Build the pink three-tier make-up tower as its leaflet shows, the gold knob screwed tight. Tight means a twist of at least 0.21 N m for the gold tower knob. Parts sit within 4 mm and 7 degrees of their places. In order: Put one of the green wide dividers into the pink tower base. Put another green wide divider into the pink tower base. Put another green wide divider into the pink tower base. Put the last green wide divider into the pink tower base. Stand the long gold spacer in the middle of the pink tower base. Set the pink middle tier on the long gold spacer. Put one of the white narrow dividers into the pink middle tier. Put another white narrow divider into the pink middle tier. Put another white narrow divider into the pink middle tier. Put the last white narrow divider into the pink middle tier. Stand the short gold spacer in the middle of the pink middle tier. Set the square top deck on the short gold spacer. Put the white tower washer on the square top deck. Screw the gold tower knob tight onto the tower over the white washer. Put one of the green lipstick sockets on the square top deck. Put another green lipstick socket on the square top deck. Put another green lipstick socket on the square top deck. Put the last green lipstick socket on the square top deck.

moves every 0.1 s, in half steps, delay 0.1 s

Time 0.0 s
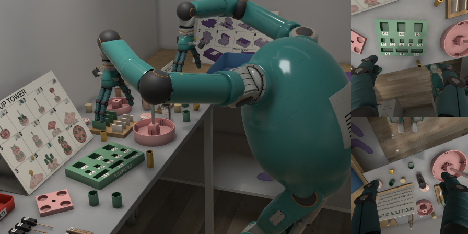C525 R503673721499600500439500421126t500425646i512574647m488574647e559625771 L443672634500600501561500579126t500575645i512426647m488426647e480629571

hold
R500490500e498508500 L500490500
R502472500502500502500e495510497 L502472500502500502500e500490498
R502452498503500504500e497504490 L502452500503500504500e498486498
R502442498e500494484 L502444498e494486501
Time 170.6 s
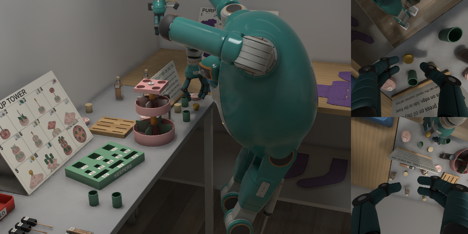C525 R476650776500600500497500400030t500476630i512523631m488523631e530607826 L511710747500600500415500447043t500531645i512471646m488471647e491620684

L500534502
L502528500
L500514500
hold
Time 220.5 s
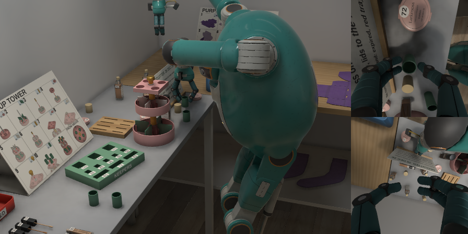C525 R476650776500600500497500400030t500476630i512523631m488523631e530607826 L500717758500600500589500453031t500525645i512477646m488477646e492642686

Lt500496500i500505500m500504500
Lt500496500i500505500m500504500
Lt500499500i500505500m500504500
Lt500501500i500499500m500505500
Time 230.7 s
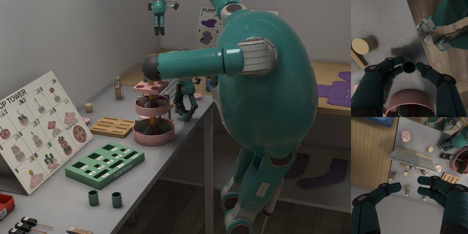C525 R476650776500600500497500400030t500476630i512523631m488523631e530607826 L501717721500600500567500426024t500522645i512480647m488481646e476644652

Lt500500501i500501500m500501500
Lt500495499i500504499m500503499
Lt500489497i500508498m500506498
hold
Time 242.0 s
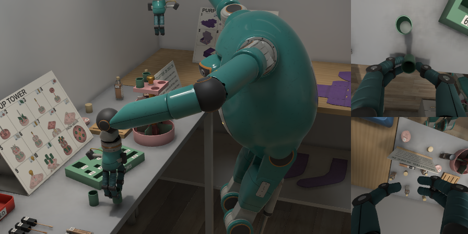C525 R476650776500600500497500400030t500476630i512523631m488523631e530607826 L445713576500600500531500595021t500520645i512481647m488481646e516631563

L524402563501494496500
L533408574501492496500t500490497i500509497m500508498
L545418586503488493500t500489496i500510496m500509497
L552432593503486491500t500487496i500511496
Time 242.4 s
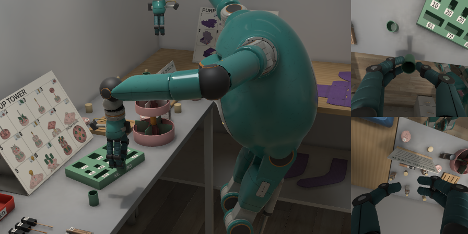C525 R476650776500600500497500400030t500476630i512523631m488523631e529607826 L450691588502600500527499596021t500520645i512482647m488482646e518623563

L557444599501486492500m500509497
L556450605499484494500
L553452607499482494500e474480518
L547454610497482494500e459480526
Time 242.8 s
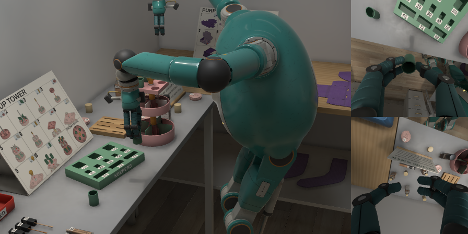C525 R476650776500600500497500400030t500476630i512523631m488523631e529607826 L462678609506600501516498599020t500519645i512482647m488482646e518618564

L539452613498482498500e449480536
L535454614498482500500
L534450616499480504500
L534458616501478506500
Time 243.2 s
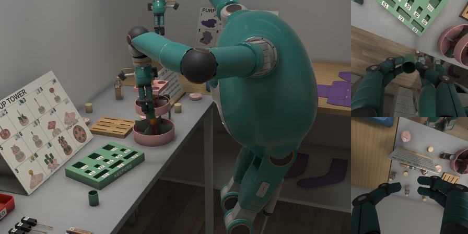C525 R476650776500600500497500400030t500476630i512523631m488523631e530607826 L471667633507600500503500600020t500519645i512482647m488482646e508614571

L532462619503478508500
L532468621505476509500e442470573
L529478625505476507500e440468588
L525488624503474504500e440470602
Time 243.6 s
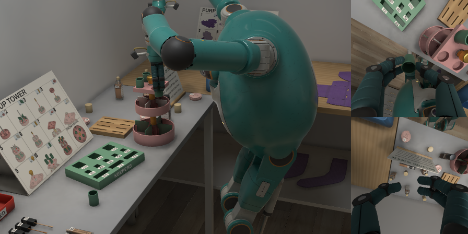C525 R476650776500600500497500400030t500476630i512523631m488523631e529607826 L479659659501600502487499599020t500519645i512482647m488482646e494609585

L510500622498476500500
L495508612498480498500
L485510587498488498500
L482510555
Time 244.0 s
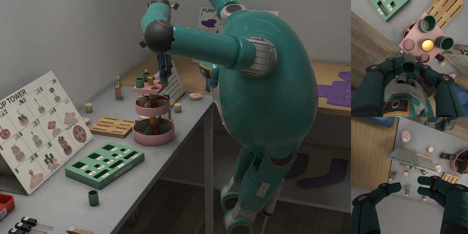C525 R476650776500600500497500400030t500476630i512523631m488523631e529608826 L481658684500600501471499596020t500519645i512482647m488482646e482604609

L488506526500498502500
L494502511
hold
hold
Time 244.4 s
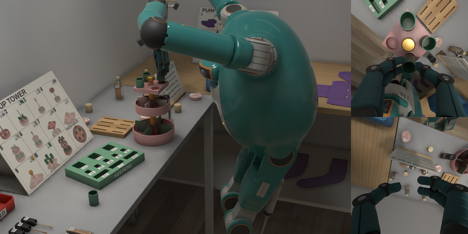C525 R476650776500600500497500400030t500476630i512523631m488523631e529608826 L479660692500600500468500595020t500519645i512482647m488482646e480605618

hold
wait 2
L500504500
L502508502500500498500
L502512502
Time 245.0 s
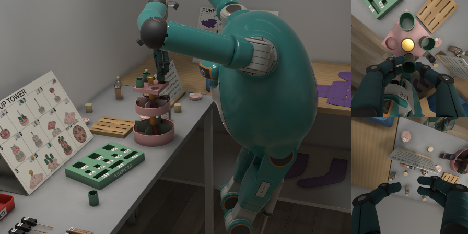C525 R476650776500600500497500400030t500476630i512523631m488523631e529608826 L478660692500600500468500595020t500519645i512482647m488482646e480605618

L502512500498500498500
L502510500498500498500
L502510500
L500512500
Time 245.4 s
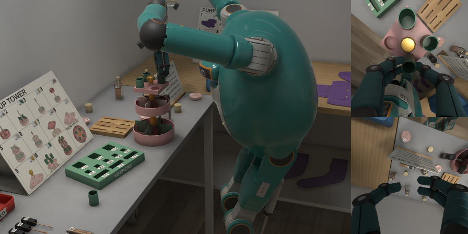C525 R476650776500600500497500400030t500476630i512523631m488523631e529608826 L479662693501600499468501595020t500519645i512482647m488482646e479606618

L500512500
L500510500
L500510500
L500508500
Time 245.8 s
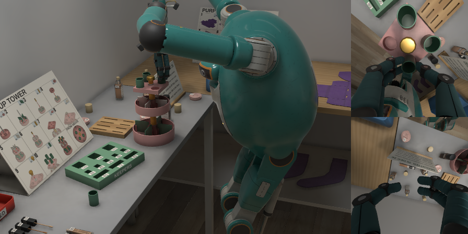C525 R476650776500600500497500400030t500476630i512523631m488523631e529608826 L479665693502600499468502595020t500519645i512482647m488482646e478607618

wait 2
Lt500492497i500506498m500506498
Lt500499500i500501500m500501500
Lt500501500i500499500m500499500
Lt500503500i500498500m500497500
Lt500503500i500496500m500496500
Lt500506500i500493500m500494500
